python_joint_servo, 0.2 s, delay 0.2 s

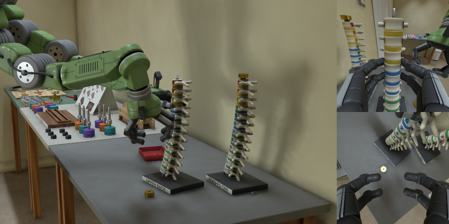R joints 38 0 53 50 67 -123 30, 516 -408 188, 28 30 -91, 91 -38 16, 44, tips 18 -30 131, 18 30 130, -18 30 131, -18 -30 130. L joints -29 31 22 21 106 -50 0, 615 -297 248, 29 -94 -17, -95 -30 0, 29, tips 19 21 146, 18 -23 146, -18 -23 146, -18 23 146. Torso joints 761. Base. Camera 213 -1713 520, 25 95 -19, 97 -26 -1
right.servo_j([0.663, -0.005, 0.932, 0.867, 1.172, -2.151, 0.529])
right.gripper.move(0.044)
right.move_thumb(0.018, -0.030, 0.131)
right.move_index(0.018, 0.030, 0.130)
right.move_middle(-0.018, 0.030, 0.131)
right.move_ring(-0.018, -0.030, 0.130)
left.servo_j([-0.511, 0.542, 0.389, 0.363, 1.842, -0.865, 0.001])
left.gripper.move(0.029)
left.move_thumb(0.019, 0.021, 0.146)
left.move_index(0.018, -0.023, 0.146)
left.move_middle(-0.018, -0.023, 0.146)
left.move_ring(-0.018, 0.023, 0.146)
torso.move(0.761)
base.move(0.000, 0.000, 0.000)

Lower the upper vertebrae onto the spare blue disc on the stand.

right.servo_j([0.445, 0.127, 0.613, 0.838, 0.683, -1.900, 0.153])
right.gripper.move(0.045)
left.servo_j([-0.512, 0.548, 0.381, 0.361, 1.847, -0.864, -0.004])
left.gripper.move(0.014)
left.move_thumb(0.019, 0.007, 0.140)
left.move_index(0.018, -0.002, 0.138)
left.move_middle(-0.019, -0.002, 0.138)
left.move_ring(-0.019, 0.001, 0.138)
